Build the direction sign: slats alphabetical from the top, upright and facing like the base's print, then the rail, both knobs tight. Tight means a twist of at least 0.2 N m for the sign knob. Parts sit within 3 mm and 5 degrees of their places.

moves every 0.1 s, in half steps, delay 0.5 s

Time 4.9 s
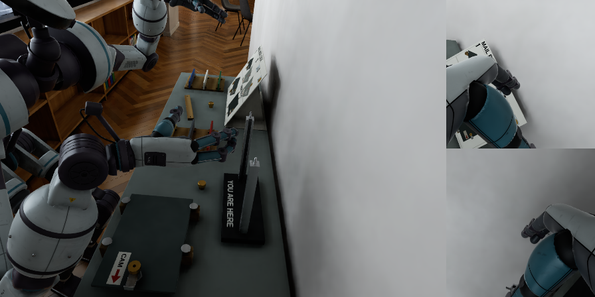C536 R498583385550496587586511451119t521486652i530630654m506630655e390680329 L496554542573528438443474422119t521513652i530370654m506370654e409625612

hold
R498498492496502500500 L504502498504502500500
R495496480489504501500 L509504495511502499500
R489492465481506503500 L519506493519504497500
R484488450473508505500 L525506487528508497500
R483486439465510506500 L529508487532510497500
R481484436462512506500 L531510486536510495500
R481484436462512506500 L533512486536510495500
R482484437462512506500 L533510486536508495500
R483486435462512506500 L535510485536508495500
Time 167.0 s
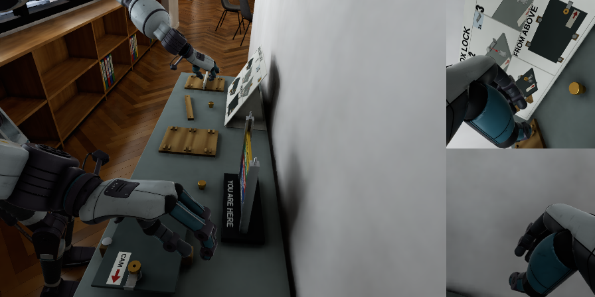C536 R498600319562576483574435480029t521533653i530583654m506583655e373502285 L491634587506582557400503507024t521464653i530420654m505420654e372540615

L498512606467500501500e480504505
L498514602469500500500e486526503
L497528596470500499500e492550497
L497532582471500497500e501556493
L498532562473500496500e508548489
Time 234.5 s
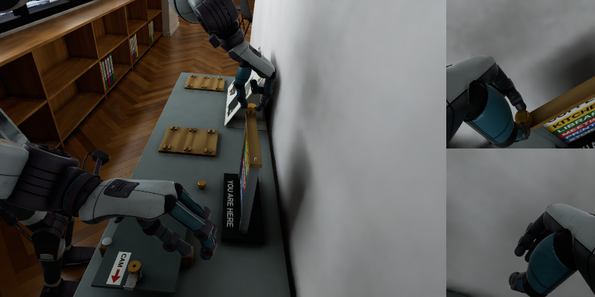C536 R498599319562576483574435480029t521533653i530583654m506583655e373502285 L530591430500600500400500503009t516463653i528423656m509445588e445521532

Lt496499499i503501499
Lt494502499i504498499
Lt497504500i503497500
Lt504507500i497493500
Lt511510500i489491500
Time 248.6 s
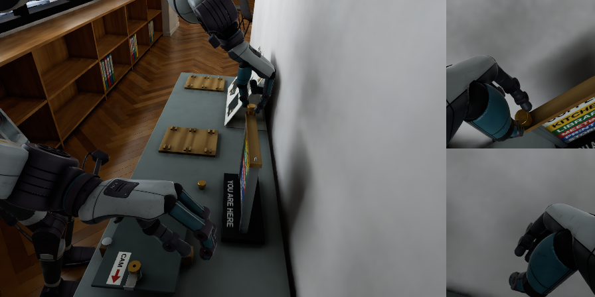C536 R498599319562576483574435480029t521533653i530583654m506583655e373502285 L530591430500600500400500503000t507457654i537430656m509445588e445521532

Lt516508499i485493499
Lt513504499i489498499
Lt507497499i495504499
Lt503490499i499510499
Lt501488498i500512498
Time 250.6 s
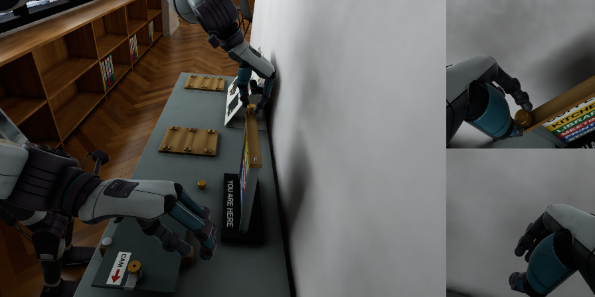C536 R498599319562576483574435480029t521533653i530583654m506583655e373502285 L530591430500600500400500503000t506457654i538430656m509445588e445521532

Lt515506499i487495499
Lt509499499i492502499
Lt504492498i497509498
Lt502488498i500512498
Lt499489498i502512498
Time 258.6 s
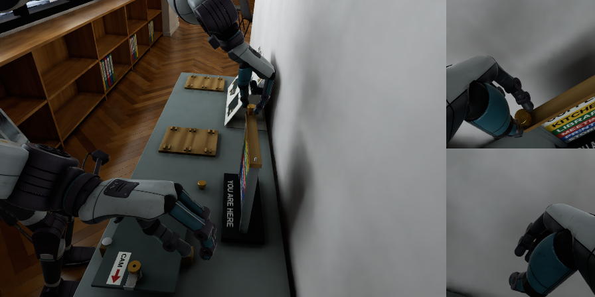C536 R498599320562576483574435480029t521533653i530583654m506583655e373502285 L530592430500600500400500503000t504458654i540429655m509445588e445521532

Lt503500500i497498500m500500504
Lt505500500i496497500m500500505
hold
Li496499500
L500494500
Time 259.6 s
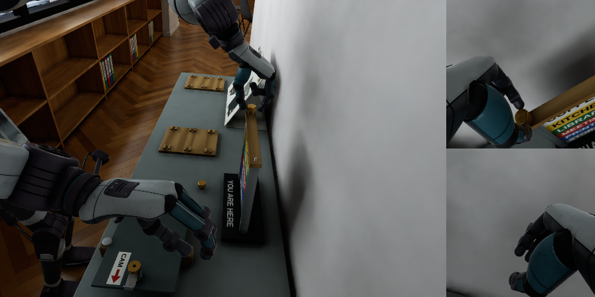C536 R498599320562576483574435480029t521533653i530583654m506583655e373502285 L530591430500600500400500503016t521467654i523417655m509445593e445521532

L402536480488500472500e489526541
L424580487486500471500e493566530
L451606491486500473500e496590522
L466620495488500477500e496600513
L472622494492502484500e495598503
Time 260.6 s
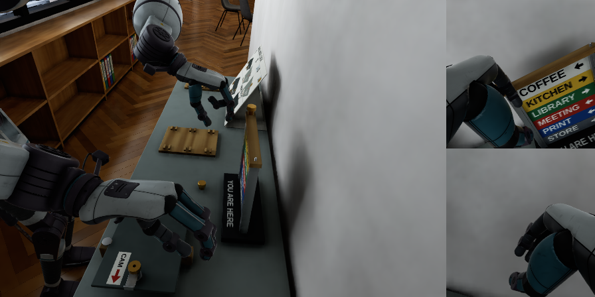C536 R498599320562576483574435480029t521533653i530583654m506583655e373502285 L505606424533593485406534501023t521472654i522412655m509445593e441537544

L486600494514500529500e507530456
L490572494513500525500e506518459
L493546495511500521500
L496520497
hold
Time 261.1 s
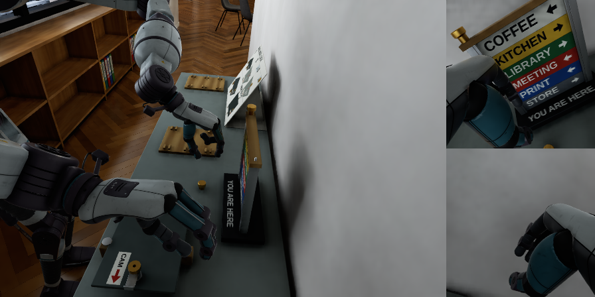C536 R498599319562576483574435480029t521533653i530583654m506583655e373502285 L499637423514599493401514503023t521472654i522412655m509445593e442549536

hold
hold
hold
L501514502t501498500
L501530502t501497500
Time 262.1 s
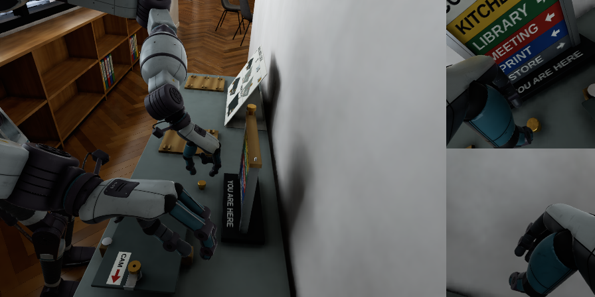C536 R498599319562576483574435480029t521533653i530583654m506583655e373502285 L497651422500600500400500504022t521471653i522412655m509445593e443554529

L500506500
hold
Lt500498500i500501500
Lt500495500i500504500
hold
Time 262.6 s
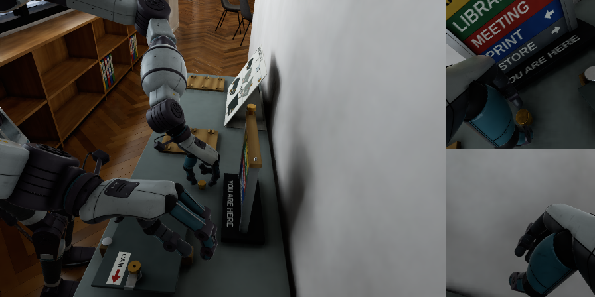C536 R498599320562576483574435480029t521533653i530583654m506583655e373502285 L497660422500600500400500504020t522470653i523413655m509446593e442559527

Lt500496500i500504500
Lt500496500i501504500
Lt500496500i501504500
Lt500496500i501504500
Lt500499500i500501500
Lt500495499i500504499m500500498
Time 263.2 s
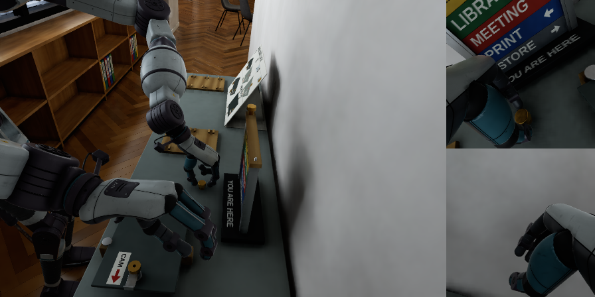C536 R498599320562576483574435480029t521533653i530583654m506583655e373502285 L497660422500600500400500504015t522466653i523416655m509446593e442559527

Lt501491498i501508498m500501496
Lt501491497
Lt501490497i501510498m500500496
Lm500500496
Lm500500496
Lm500500496
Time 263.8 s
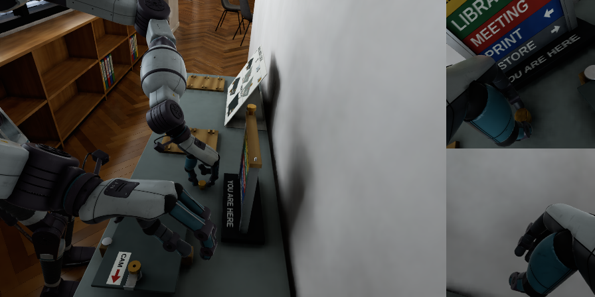C536 R498599320562576483574435480029t521533653i530583654m506583655e373502285 L497660422500600500400500504009t522463654i523420655m509446591e442559527

L500498500
L500482500m500500496
L500460500
L501430497e508456512
L501410497m500499498e511442512
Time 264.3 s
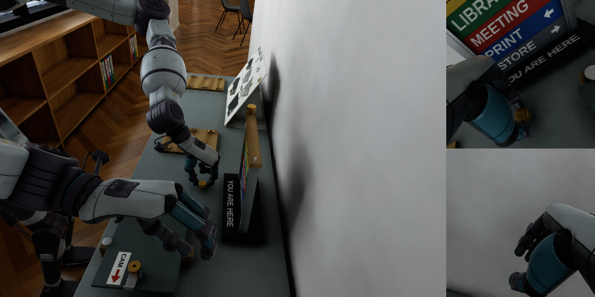C536 R498599320562576483574435480029t521533653i530583654m506583655e373502285 L497660422500600500400500504008t522462653i523420655m509447585e442559527

L505396493e512436510
L509394487e513438503
L513392478m500498499e512438492
L518392473e511438486
L520392472e510438484
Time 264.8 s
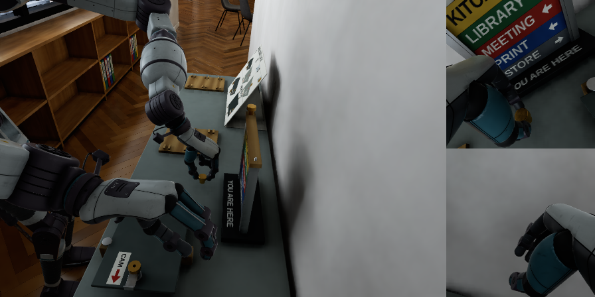C536 R498599320563576483574435480029t521533653i530583654m506583655e373502285 L497648422501600500400501504008t522462653i523420655m509446580e443552529

L518396473e507442483
L518394473e506442481
L520394472e505442479
L520398472e503446476
L523400466e503448470
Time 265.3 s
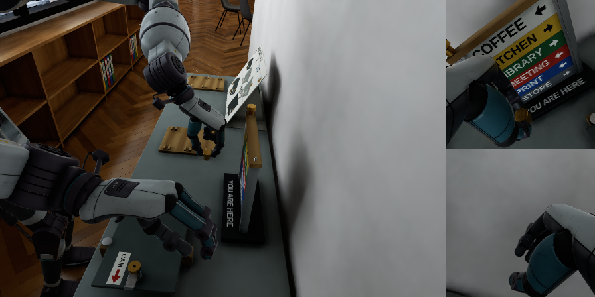C536 R498599320563576483574435480029t521533653i530583654m506583655e373502285 L500623417500600500400500504009t522462653i523420655m509444579e446539528

L534408452e504454451
L544432435e508476431
L553458419e508520413
L559480412500498500500
L558500415
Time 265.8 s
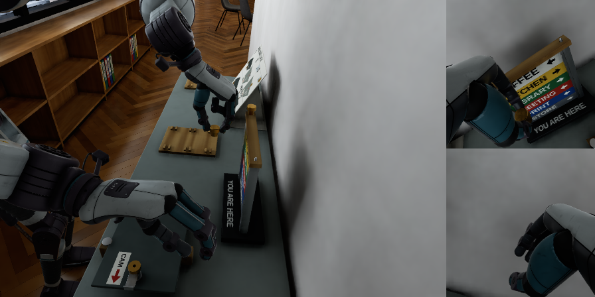C536 R498599320563576483573435480029t521533653i530583654m506583655e373502285 L506593410500600500400500504009t522462653i523420655m509444578e447521522

L554506421
L541510439498500496500
L528514457
L520514472
L515514481
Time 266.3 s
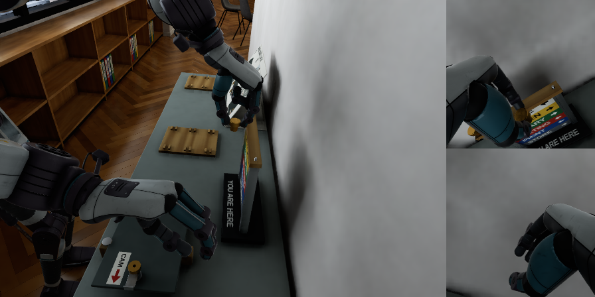C536 R498599319562576483574435480029t521533653i530583654m506583655e373502285 L519584390498600500400498503009t522462653i523420655m509444578e449523499

L511508490
hold
hold
L498500501
L500502500
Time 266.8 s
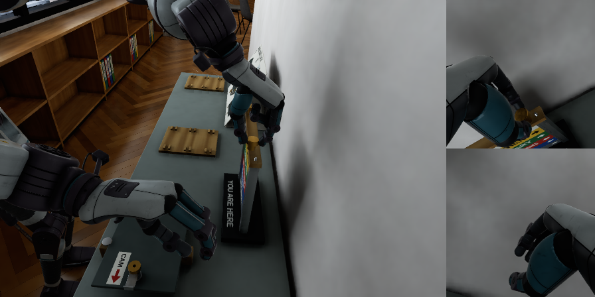C536 R498599320562576483574435480029t521533653i530583654m506583655e373502285 L526587379499600500400499503009t522462653i523420655m509444578e447527484

L503504496
L504504494
L503506492e499496489
L503506492
L504506494
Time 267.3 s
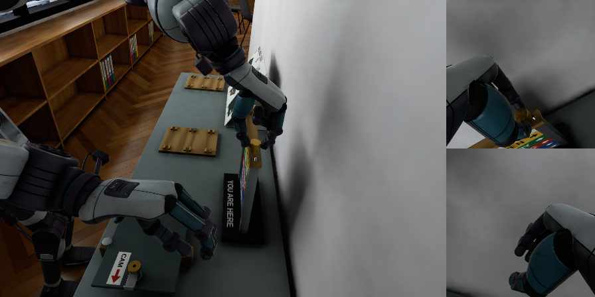C536 R498599320562576483574435480029t521533653i530583654m506583655e373502285 L527587378500600500400500503009t522462653i523420655m509444578e447527483

L502508495
L501508497
L500508500
L501508502
L500510500
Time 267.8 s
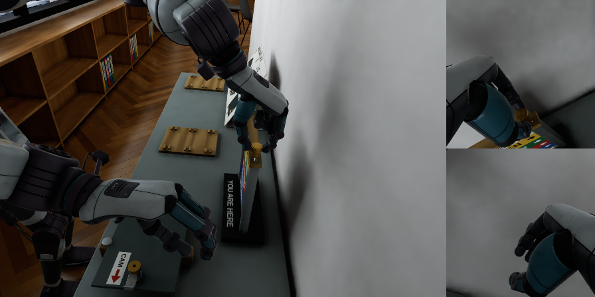C536 R498599319562576483574435480029t521533653i530583654m506583655e373502285 L528589377500600500400500503009t522462653i523420655m509444578e447527481

L500500500
hold
hold
hold
hold
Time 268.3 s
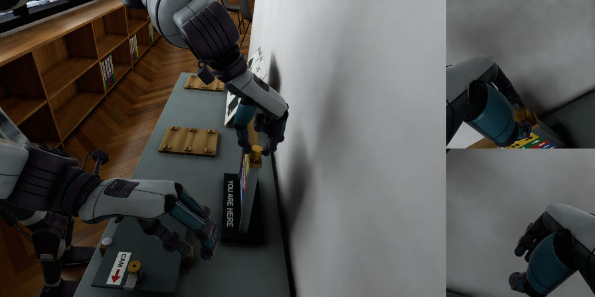C536 R498599320563576483574435480029t521533653i530583654m506583655e373502285 L528590376500600500400500503009t522462653i523421655m509444578e447528480

L500500500
hold
L503500501
L503498501t500492498
L503502501
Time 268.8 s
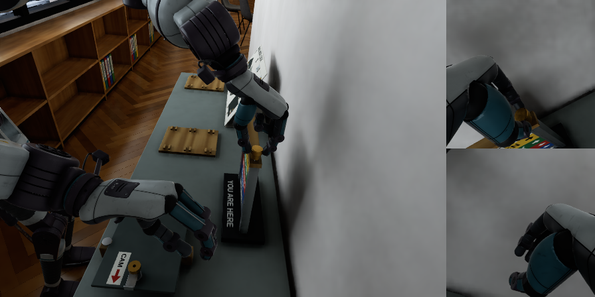C536 R498599320562576483574435480029t521533653i530583654m506583655e373502285 L528590376500600500400500503009t522462653i523420655m509444578e447528480

L500504500
L500508500
L500508500
hold
L500500500
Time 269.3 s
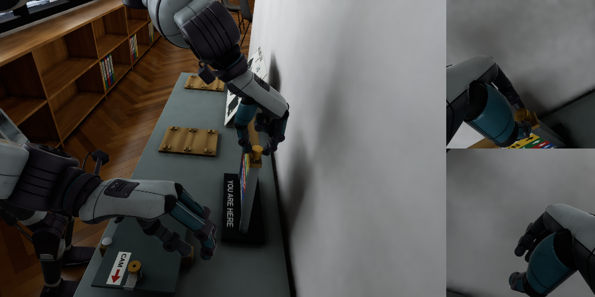C536 R498599320562576483574435480029t521533653i530583654m506583655e373502285 L528590376500600500400500503010t521462653i523420655m509444578e447528480

hold
hold
R500498500
hold
hold
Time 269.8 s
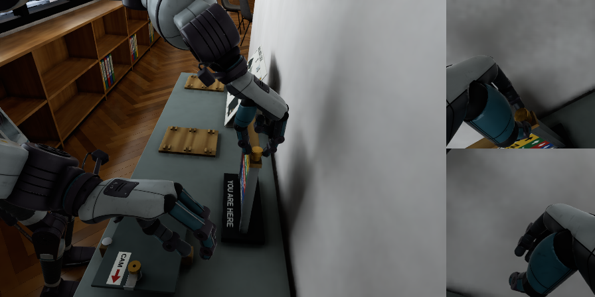C536 R498599320562576483574435480029t521533653i530583654m506583655e373502285 L528591376500600500400500503010t521462653i523421655m509444578e446529480

Lt501491498
Lt500499499i500501499m500500502
Lt500505500i500495500m500500503
Lm500500504
hold
Lm500500503
hold
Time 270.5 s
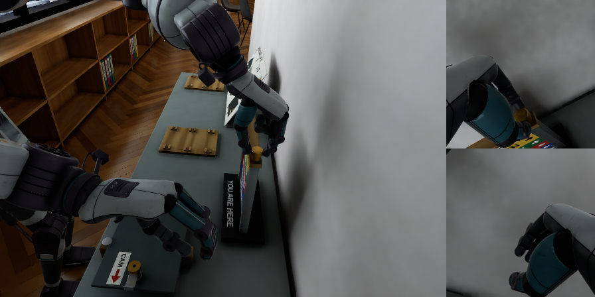C536 R498599320562576483574435480029t521533653i530583654m506583655e373502285 L528591376500600500400500503010t521463653i523421655m509444579e447529480

Lt500498500i500502500
Lt501494499i501507499m500500501
Lt501489498i501511498m500500501
Lt501488498i501512498m500500502
Lt498489498i502511498
Lt497490498i503511498
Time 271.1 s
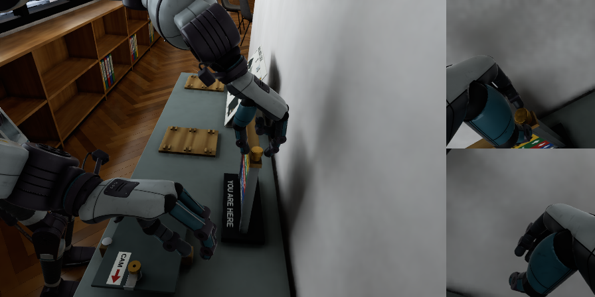C536 R498599320562576483574435480029t521533653i530583654m506583655e373502285 L528591376500600500400500503017t521467653i523416655m509444584e447529480

Lt496489498i504511497
Lt496488498i505512497
Lt496487498i506512497
Lt496486498i505513497
Lt497486498i504514497
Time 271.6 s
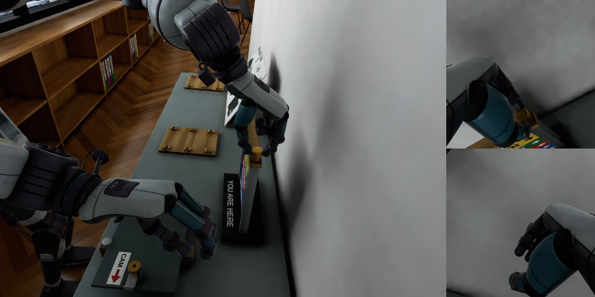C536 R498599320562576483574435480029t521533653i530583654m506583655e373502285 L528591376500600500400500503009t520462653i524421655m509444586e447529480

Lt499486498i502514497
Li500513497
Lt496499500i503502500
Lt495502500i504498500
Lt496503500i502497499m500500501
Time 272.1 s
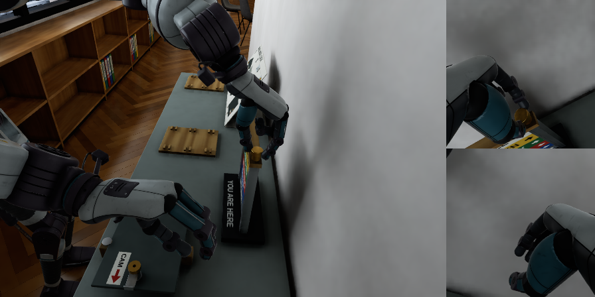C536 R498599319562576483574435480029t521533653i530583654m506583655e373502285 L528590376500600500400500503004t511458653i534424655m509444586e447529480

Lt503507500i497494499
Lt511509500i490491500
Lt516509500i485491500
Lt514505500i487496500
L500500500t508499500i493502500
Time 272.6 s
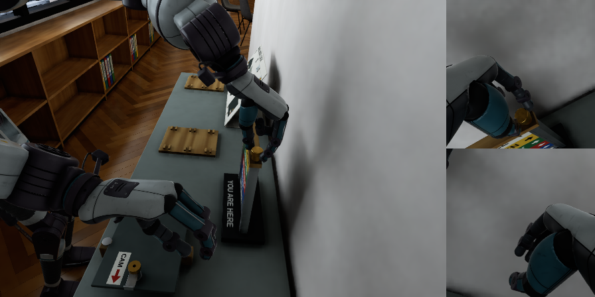C536 R498599320562576483574435480029t521533653i530583654m506583655e373502285 L528591376500600500400500503000t503456653i541427655m509444586e447529480

Lt504492499i498509499
Lt502488498i501512498
Lt499489498i501511498
Lt498490498i502511498
Lt497489498i503511498
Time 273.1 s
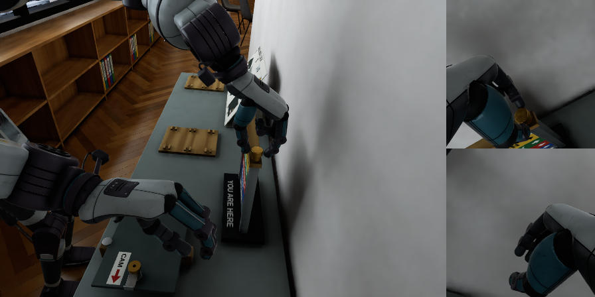C536 R498599320562576483574435480029t521533653i530583654m506583655e373502285 L528591376500600500400500503015t520466653i525417655m509444587e447529480

Lt496489497i505511497
Lt496487498i506512497
Lt496486498i506513497
Lt496486498i504513497
Lt498486498i502514497
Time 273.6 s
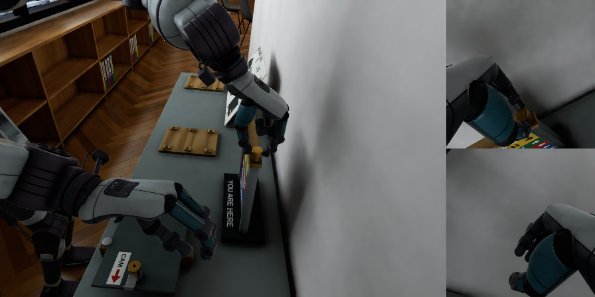C536 R498599319562576483574435480029t521533653i530583654m506583655e373502285 L528591376500600500400500503009t519462653i525421655m509444587e447529480

Lt500487498i500513497
Lt496498500i503503500
Lt495501500i504500500
Lt495502500i504499499
Lt500505500i500496499
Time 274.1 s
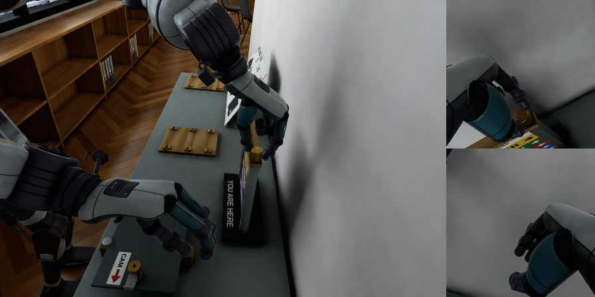C536 R498599319562576483574435480029t521533653i530583654m506583655e373502285 L528590376500600500400500503001t508456653i536426655m509444587e447529480

Lt508508500i493492500
Lt515510500i487491500
Lt515508500i485493500
Lt510502499i490499499
Lt505494499i495506499
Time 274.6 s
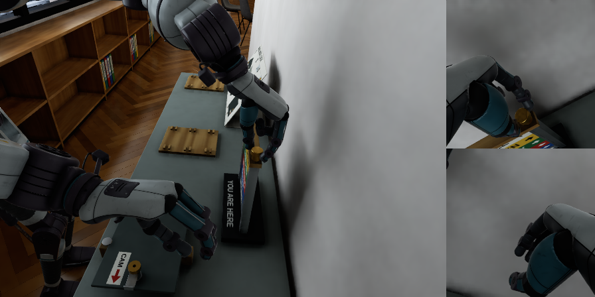C536 R498599320562576483574435480029t521533653i530583654m506583655e373502285 L528591377500600500400500503002t502457653i541426655m509444587e447529480

Lt503488498i500511498
Lt500488498i501512498
Lt499490498i502510498
Lt498490498i503511498
Lt497489498i505511498
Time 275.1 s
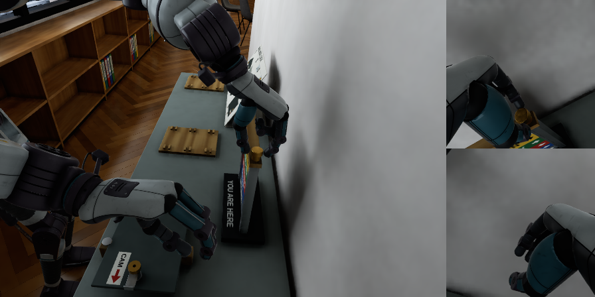C536 R498599320562576483574435480029t521533653i530583654m506583655e373502285 L528591376500600500400500503014t520465653i524418654m509444587e447529480

Lt496488498i506512498
Lt496487498i506512497
Lt496486498i504513497
Lt498486498i503514497
Lt499486498
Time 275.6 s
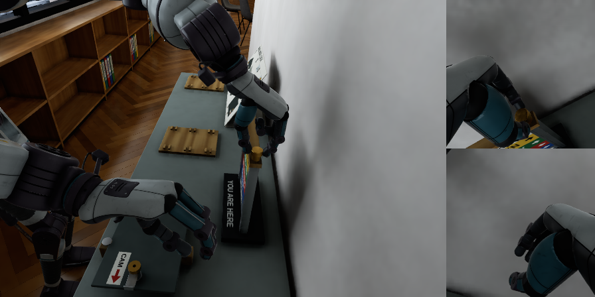C536 R498599320562576483574435480029t521533653i530583654m506583655e373502285 L528591376500600500400500503009t519462653i525421655m509444587e447529480

Lt496497500i503504499
Lt496500500i503501499
Lt495502500i504499499
Lt498504500i501497500
Lt505507500i496493500
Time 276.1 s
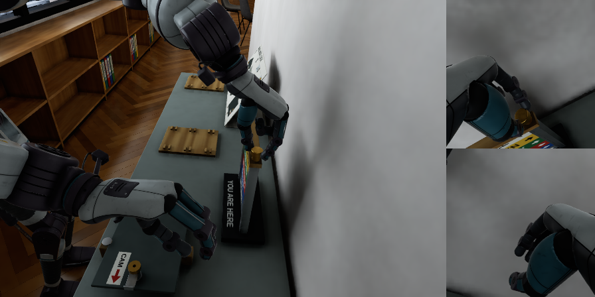C536 R498599319562576483574435480029t521533653i530583654m506583655e373502285 L528590376500600500400500503000t507455653i537427656m509444587e447529480

Lt513509500i489491500
Lt516509500i485492500
Lt513504500i488497500
Lt507497499i494504499
Lt503491499i498510499
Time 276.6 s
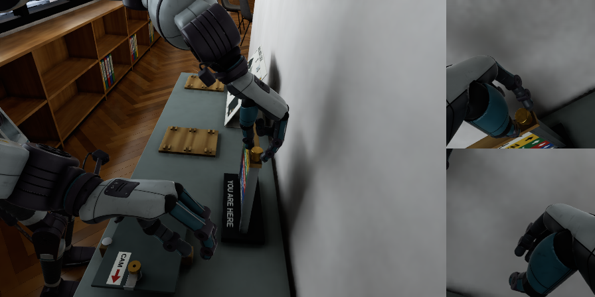C536 R498599320562576483574435480029t521533653i530583654m506583655e373502285 L528591377500600500400500503004t504458653i539424655m509444587e447529480

Lt502488498i501512498
Lt499490498i502511498
Lt498490498
Lt497489498i504511498
Lt496488498i505511498
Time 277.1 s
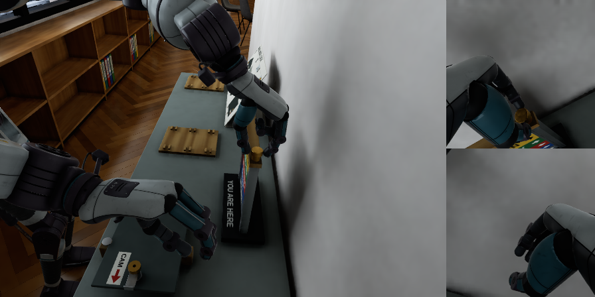C536 R498599320562576483574435480029t521533653i530583654m506583655e373502285 L528591376500600500400500503012t521464653i524419654m509444587e447529480

Lt496487498i506512497
Lt496486498i505513497
Lt497486498i504514497
Lt499486498i502514497
Li500513497
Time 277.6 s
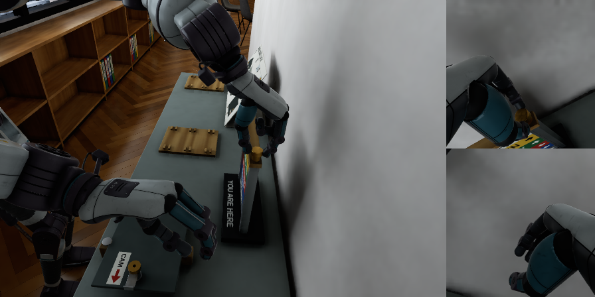C536 R498599320562576483574435480029t521533653i530583654m506583655e373502285 L528590376500600500400500503008t517461653i528422656m509444587e447529480

Lt496499500i502502500
Lt495501500i504499500
Lt496503500i503498499
Lt501506500i498495499
L500500500t509509500i491491500
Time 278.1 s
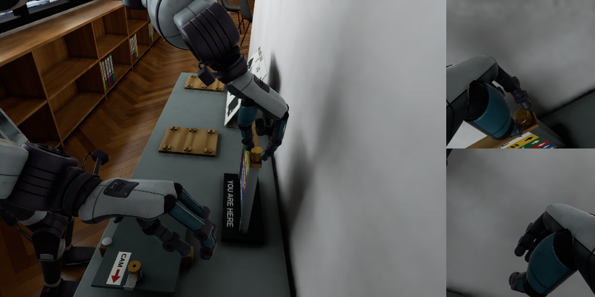C536 R498599319562576483574435480029t521533653i530583654m506583655e373502285 L528590376500600500400500503000t507455653i538427656m509444587e447529480

Lt515509500i486491500
Lt515507500i487494500
Lt510500499i492501499
Lt505493499i497508499
Lt502488498i500512498
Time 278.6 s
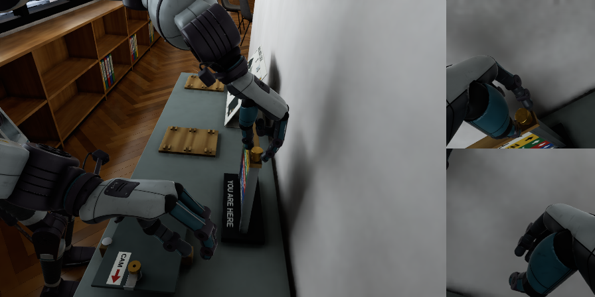C536 R498599320562576483574435480029t521533653i530583654m506583655e373502285 L528591377500600500400500503007t506460653i537422655m509444587e447529480

Lt499489498i501511498
Lt498490498i502510498
Lt497490498i503511498
Lt496489498i504511498
Lt495488498i505512497
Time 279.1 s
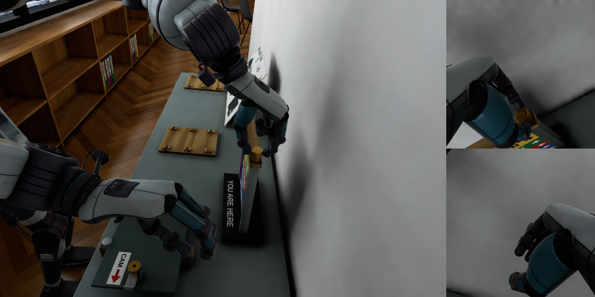C536 R498599320562576483574435480029t521533653i530583654m506583655e373502285 L528591376500600500400500503010t521463653i524421655m509444587e447529480

Lt496487498i506513497
Lt496486498i505513497
Lt498486498i503514497
Lt500486498i501513497
Lt496497500i503503500
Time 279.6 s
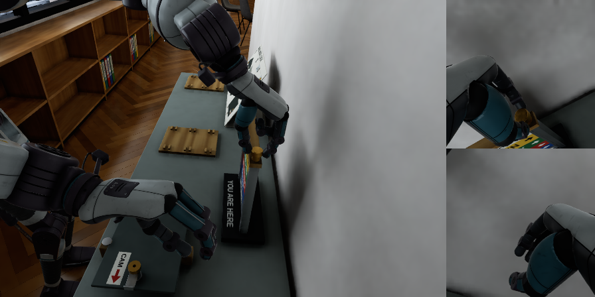C536 R498599319562576483574435480029t521533653i530583654m506583655e373502285 L528591376500600500400500503008t517462653i527422655m509444587e447529480

Lt496500500i504500500
Lt495502500i504499500
Lt499504500i501496500
Lt506508500i494493500
Lt513510500i487491500
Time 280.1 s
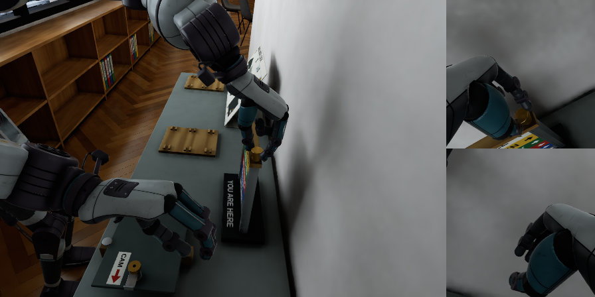C536 R498599319562576483574435480029t521533653i530583654m506583655e373502285 L528591376500600500400500503000t506455653i538428655m509444587e446529480

Lt516508500i485493500
Lt512503499i489498499
Lt506496499i495505499
Lt503490498i499511498
Lt502488498i501512498
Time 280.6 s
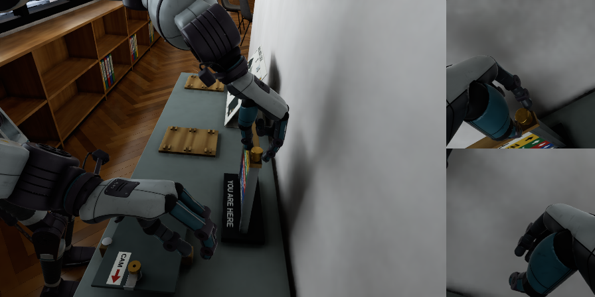C536 R498599320562576483574435480029t521533653i530583654m506583655e373502285 L528591377500600500400500503007t507460653i537422656m509444587e447529480

Lt499490498
Lt498490498i503510497
Lt496489498i504511497
Lt495488498i505511497
Lt496487498i506512497
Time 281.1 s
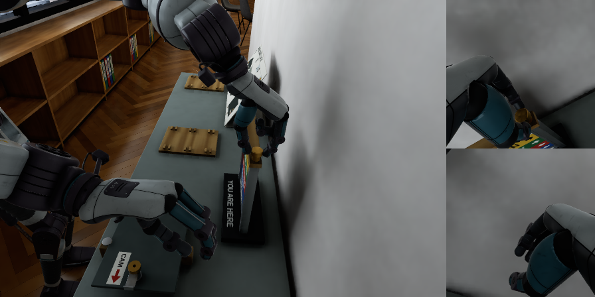C536 R498599320562576483574435480029t521533653i530583654m506583655e373502285 L528591376500600500400500503010t521463653i523421655m509444587e447529480

Lt496486498i505513497
Lt498486498i504514497
Lt499486498i502514497
L501502502t501487499i500513497
Lt496499500i503502500
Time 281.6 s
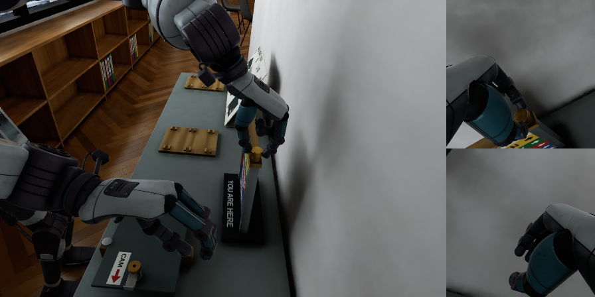C536 R498599319562576483574435480029t521533653i530583654m506583655e373502285 L528591376500600500400500503008t515461653i528422655m509444587e447529480

Lt495502500i504499500
Lt497504500i503497500
Lt502507500i497494500
Lt511510500i490491500
Lt516509500i485492500
